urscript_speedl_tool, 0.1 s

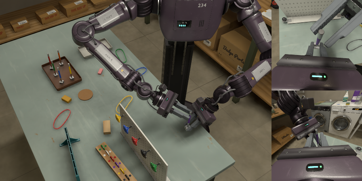R 207 1001 796, 87 26 -42, -43 0 -90, 23. L 218 1077 791, -61 77 -21, -32 0 95, 19. Base. Camera 1191, -1 73 68, 100 1 0

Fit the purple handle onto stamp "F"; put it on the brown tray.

speedl(in_tool([-0.003, -0.001, -0.031, 0.00, 0.00, 0.00]), a=5) # right
rq_move(201) # right
speedl(in_tool([0.000, 0.000, 0.000, 0.00, 0.00, 0.00]), a=5) # left
rq_move(254) # left
set_base([0.000, 0.000, 0.00])
